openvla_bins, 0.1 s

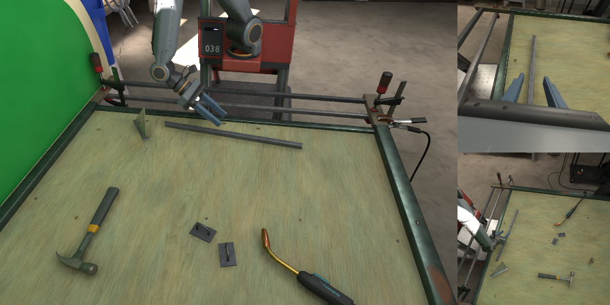R -32 -131 1181, 75 61 25, -29 66 -70, 52. Camera 793, 0 -73 -68

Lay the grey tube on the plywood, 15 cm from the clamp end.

130 129 128 127 126 127 104
